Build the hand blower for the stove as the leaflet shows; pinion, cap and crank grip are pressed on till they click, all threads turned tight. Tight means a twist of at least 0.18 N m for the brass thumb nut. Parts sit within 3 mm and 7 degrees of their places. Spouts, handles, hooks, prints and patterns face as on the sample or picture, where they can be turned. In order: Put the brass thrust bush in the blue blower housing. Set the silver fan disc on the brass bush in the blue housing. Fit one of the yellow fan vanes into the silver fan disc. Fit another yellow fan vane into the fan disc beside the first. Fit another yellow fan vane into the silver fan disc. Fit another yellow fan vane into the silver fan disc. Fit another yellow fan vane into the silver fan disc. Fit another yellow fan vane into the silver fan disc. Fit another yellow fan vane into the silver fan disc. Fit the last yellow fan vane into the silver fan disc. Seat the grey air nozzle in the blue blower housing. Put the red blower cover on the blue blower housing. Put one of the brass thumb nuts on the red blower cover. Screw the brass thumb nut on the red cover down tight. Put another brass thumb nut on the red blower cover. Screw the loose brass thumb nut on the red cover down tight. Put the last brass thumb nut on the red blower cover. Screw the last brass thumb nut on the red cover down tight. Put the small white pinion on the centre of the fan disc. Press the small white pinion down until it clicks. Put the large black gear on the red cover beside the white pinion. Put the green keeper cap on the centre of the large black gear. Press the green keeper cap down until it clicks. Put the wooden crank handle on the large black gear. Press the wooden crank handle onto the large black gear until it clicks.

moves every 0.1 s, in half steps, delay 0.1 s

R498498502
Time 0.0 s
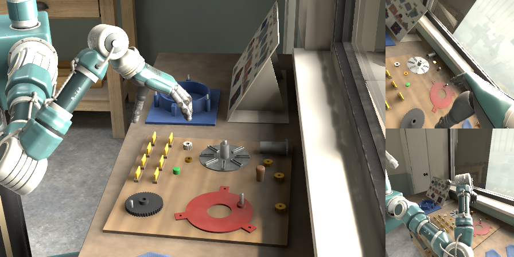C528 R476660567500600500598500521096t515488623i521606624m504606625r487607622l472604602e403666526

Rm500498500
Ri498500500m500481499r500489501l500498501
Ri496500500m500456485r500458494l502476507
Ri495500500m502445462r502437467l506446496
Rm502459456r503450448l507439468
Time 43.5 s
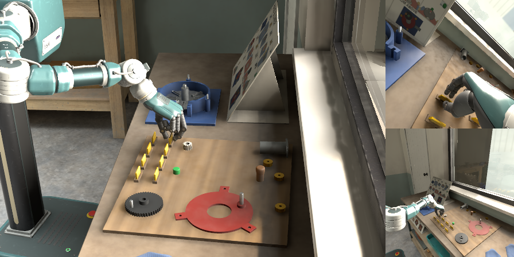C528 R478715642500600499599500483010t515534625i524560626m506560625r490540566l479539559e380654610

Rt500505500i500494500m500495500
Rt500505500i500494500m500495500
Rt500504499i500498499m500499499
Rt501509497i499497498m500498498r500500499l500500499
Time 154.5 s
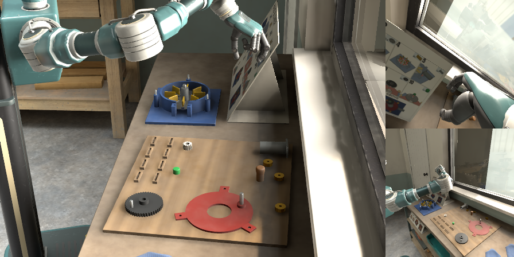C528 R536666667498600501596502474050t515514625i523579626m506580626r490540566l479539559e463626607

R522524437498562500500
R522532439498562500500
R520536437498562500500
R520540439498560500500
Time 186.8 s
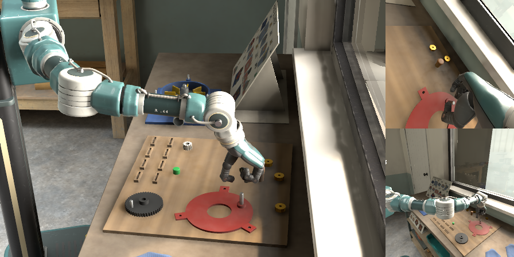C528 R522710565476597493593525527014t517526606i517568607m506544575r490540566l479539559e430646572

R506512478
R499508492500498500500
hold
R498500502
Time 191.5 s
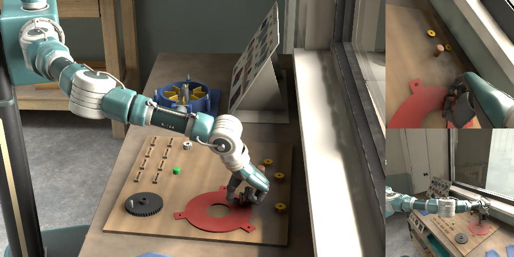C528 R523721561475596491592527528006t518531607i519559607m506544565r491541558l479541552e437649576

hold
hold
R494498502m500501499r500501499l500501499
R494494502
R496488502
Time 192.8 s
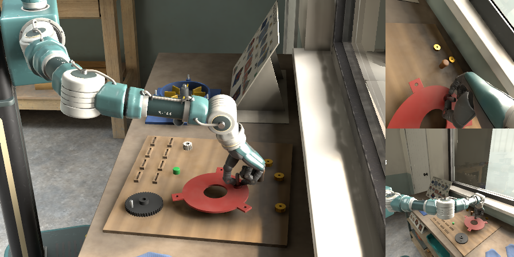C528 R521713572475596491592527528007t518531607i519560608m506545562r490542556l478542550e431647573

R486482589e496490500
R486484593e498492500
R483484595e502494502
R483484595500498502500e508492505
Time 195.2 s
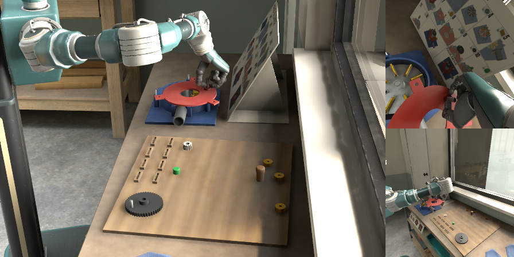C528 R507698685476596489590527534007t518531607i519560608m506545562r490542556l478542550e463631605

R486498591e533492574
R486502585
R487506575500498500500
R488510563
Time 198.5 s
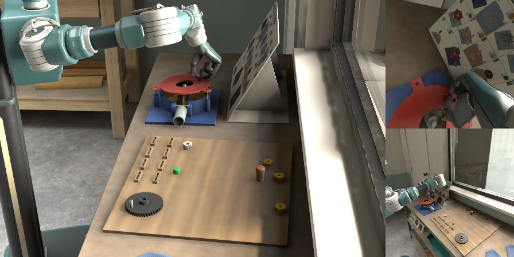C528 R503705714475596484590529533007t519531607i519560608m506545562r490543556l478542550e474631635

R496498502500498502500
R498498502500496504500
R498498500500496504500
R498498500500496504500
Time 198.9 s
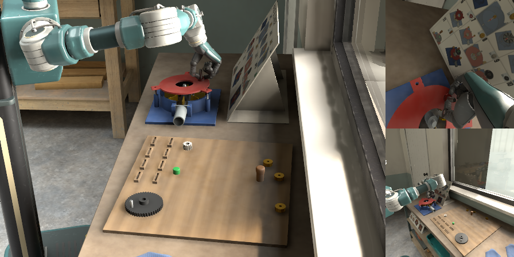C528 R503705714475595484589530534007t519531607i519560608m506545562r490543556l478542550e474631635

hold
hold
hold
hold
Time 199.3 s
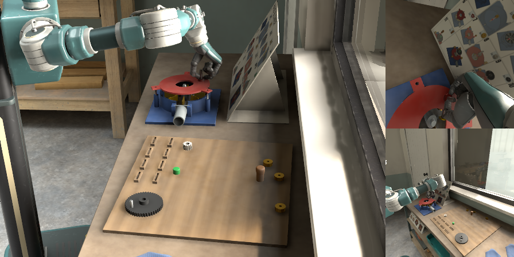C528 R503705714474595483588531536007t519531608i519560608m506545562r490543556l478542550e474631634

hold
R500498502502500502500t498505496
hold
R500500502
R498502502
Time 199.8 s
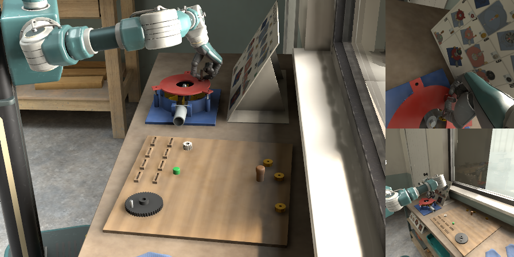C528 R503705714473595484588531536007t518531608i519560608m506545562r490543556l478542550e474632634

R498502502500498500500
R498502502500496500500
R498500502500502502500
R496500502500508502500
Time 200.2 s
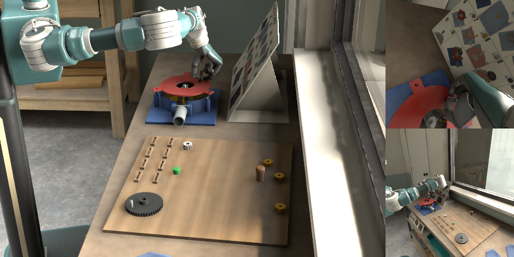C528 R503706714473595484587531538007t518531608i519560608m506545562r490543556l478542550e475632634

hold
R498500500498498500500
hold
R498498502
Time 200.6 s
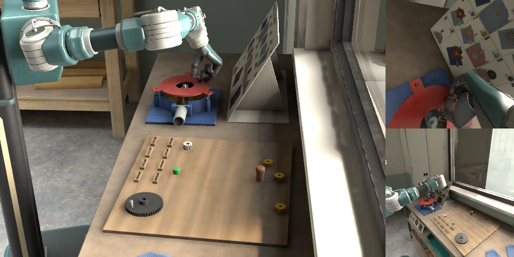C528 R503706714473595484588531536007t518531608i519560608m506545562r490543556l478542550e475632634

hold
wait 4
R498498502498502500500
R498500502496504498500
hold
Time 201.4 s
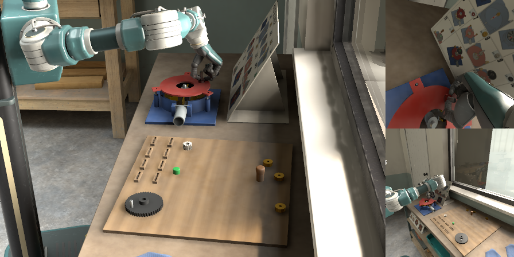C528 R503706714473595484588531535007t518531608i519560608m506545562r490543556l478542550e475632634

R496500500500500500500
R498502500502500500500
R498502500
R498500502502500500500
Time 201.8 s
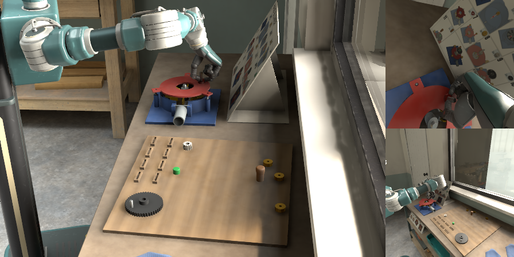C528 R503707714474595484589530534007t518531608i519560608m506545562r490543556l478542550e475632635

R498500502
R498500500502500502500
hold
hold
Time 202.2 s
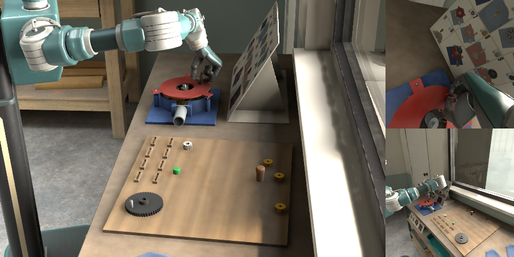C528 R503707714474595486589530535007t518531608i519560608m506545562r490543556l478542550e475633634

R498496502500500500500
hold
hold
R498498502
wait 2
R496504502
R496510502
R498514502
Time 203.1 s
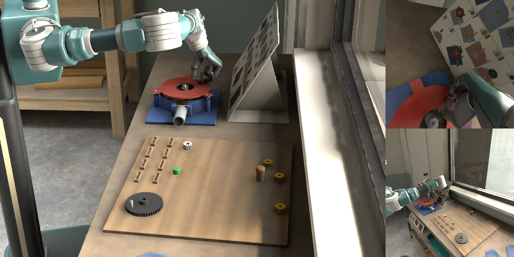C528 R503708714474595486589529535007t518531608i519560608m506545562r490543556l478542550e475633634

R498512502500500500500t499504497i501492496
Rt500502499i500497499
Rt500499500i500501500
R498498500t500498500
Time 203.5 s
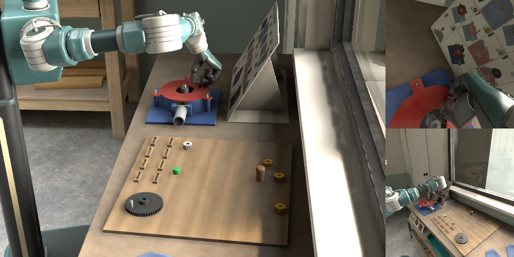C528 R503710715474596486589529535007t518530608i519560608m506545562r490543556l478542550e475635634

Ri500502500
Rt500497500i500503500
Rt499495499i499507500m500499502r500499501l500499501
Rt500497499m500498506r500498504l501497503
Rt500500499i499505500m500498507l500499504
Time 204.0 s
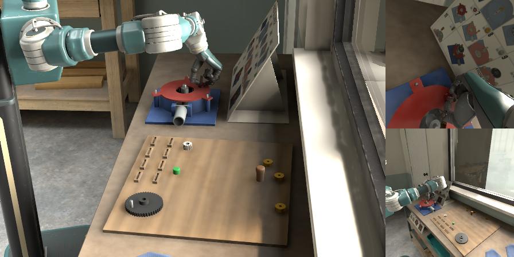C528 R503710714474595486589529535013t517526608i519563608m506545563r490543556l478542551e475635634

Ri499503500m500499507r500499507l501498504
Ri499502500m500500506l500499505
Ri499501500r500500504
Rr500500502l500501503
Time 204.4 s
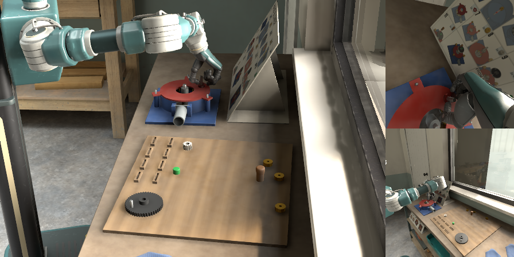C528 R503710714474595486589530535015t517526607i517568607m506543572r490540563l479539556e475635634

Rr500500502l501500502
Ri499500501m500500501
Ri499499501
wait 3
R498492500
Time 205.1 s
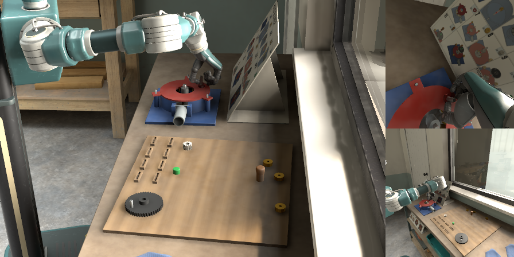C528 R503710714474596486589529535015t517526607i517568608m506543574r490541566l479539560e475635634

R498482500
R498464502i500499500e496478500
R496450504
R496442504
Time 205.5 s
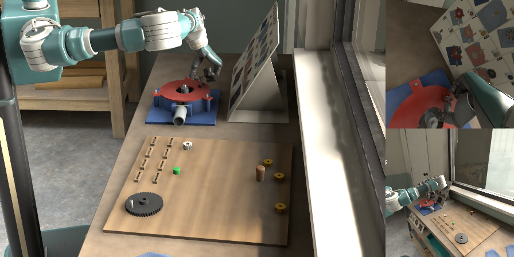C528 R503705714474595486589530535014t517526607i517568608m506543574r490541566l479539560e475633633

R498444502
R500456500
R498470502
R498486502
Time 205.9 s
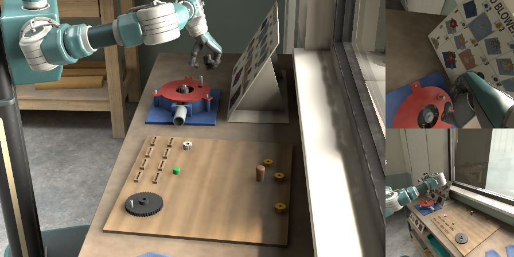C528 R503695714474596486589529535014t517526607i517567608m506543574r490541566l479539560e473628633

hold
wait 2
Rt500499501i500502502
Rt500494508i499509510m499501511
Rt501480516i501522516m499510532
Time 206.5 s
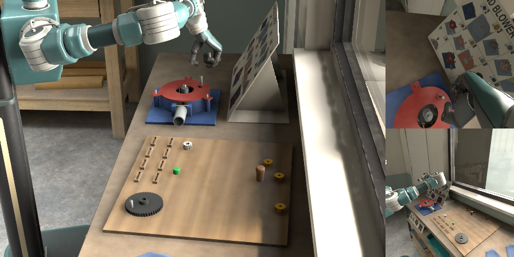C528 R503694714474595486589530535015t517526607i517569610m506543575r490541566l479539560e473627633

Rt501469516i503532513m499538547
Rt498470508i505524506m501561537
Rt497482500i504511500m501547517
Rt497492498i504505499m501528502
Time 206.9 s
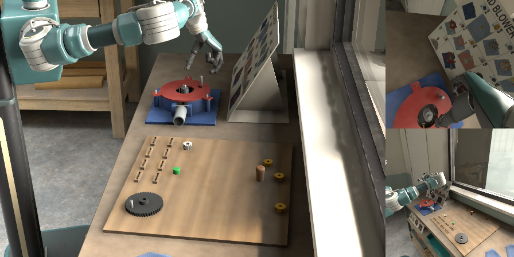C528 R503694714474595486589530535089t517493625i520602625m506590626r490541566l479539560e473627633

hold
hold
R501496492500500498500t500501500i501498501m500500499
R506492478500502498500t500506501i500491501m500493499
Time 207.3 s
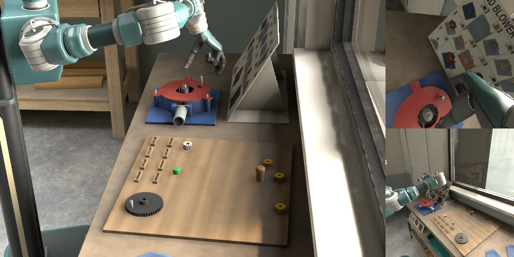C528 R503694714474595486589530535096t515488623i523606624m506606626r490541566l479539560e473627633

R515484459500504496500t500511501i500486501m500488500e489490463
R522476441500504494500t500515501i500489500m500487501
R527470424501504492500t500513500i500490499m500487500
R532466410503504492500t500512500i500489500m500488500
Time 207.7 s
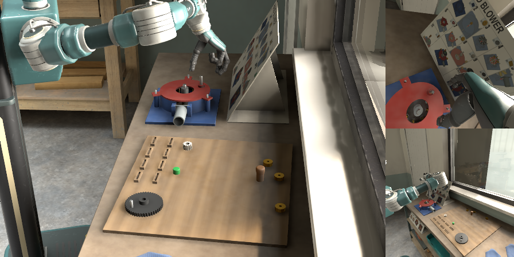C528 R507691705477596487591527533075t515502625i524591626m506593626r490541566l479539560e471625626

R535462402503506492500t500513500i500488500m500488500e465498419
R537462400503506492500t500513500i500488500m500488500e461498423
R537466400501506492500t500506500i500498500m500498500e461502429
R537472400501506492500t502524495i499488498m500489497r500500498l500501498e461508433
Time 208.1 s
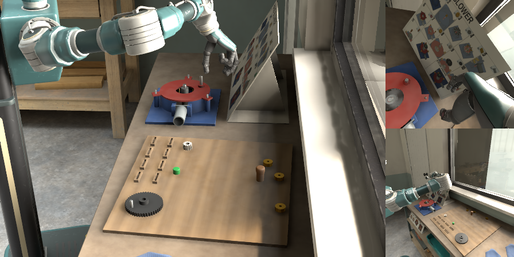C528 R515683684481598490593521530045t515517624i523576625m506577625r490541566l479539560e464625610

R537484400503506490500t500501500i500497500m500496500r500499500l500501500e460516435
R537498400503506490500t500507499i500494499m500494499e462520441
R537516402503508492500t499491502i501503501m500502501r500500501l500500501
R537530404503508492500m500501501
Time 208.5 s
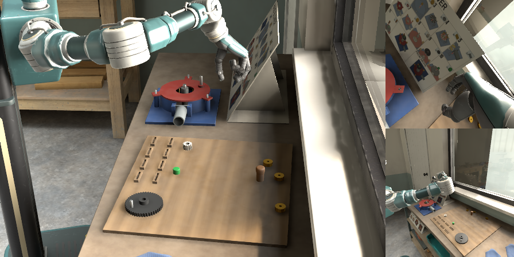C528 R523681664487599492595515526031t516526623i523571625m506572624r490540566l479540559e456627596

R535544406503506492500
R533550406503506492500t500498500
R532552408503506492500
R534552408503506492500e474526472
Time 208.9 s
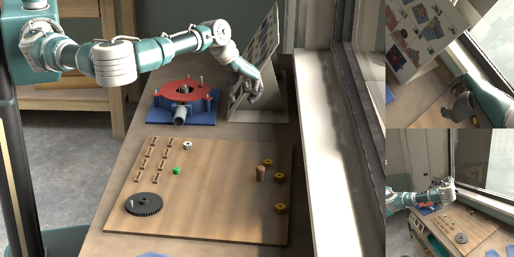C528 R531691644491600495597509522038t515520624i524573626m506573626r490540566l479540559e449635587

R534552408503506492500
R532552408503506490500
R532554410503506492500
R530552414503506492500
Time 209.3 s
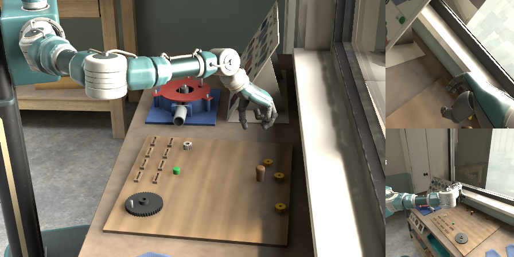C528 R538702625497600497598504518038t515520624i524574626m506573626r490540566l479540559e444640582

R527546428503506492500
R520538441
R513528463500502496500
R506520478500502498500e502504502
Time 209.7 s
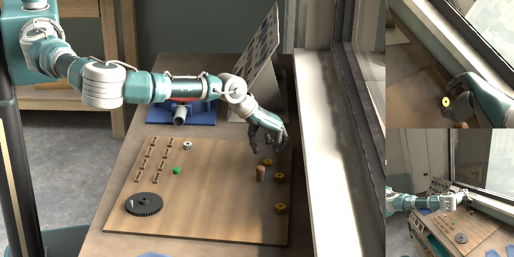C528 R544711610500600499599500515038t515520624i524574626m506573626r490540566l479540559e443645580

R503508492500502498500e502500502
Re502500502
hold
hold
